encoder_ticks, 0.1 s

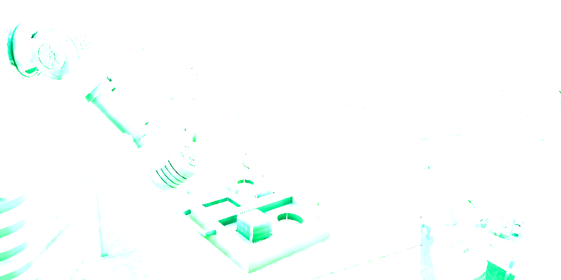R joints 6 40 118 -1 -94 108, 462 -473 165, 57 1 -82, 0 -100 -1, 30, tips 15 16 124, 15 77 125, 7 44 74, -10 40 66, -22 39 60. Torso joints 376. Base. Camera -730 -578 495, 94 12 -31, 13 -99 2
2118,2498,3386,2036,975,3279,30,15,16,124,15,77,125,7,44,74,-10,40,66,-22,39,60,376,0,0,2048

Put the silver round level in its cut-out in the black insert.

2116,2498,3393,2034,971,3281,30,16,16,124,15,78,125,7,44,74,-10,40,65,-21,39,59,376,8,-9,2067
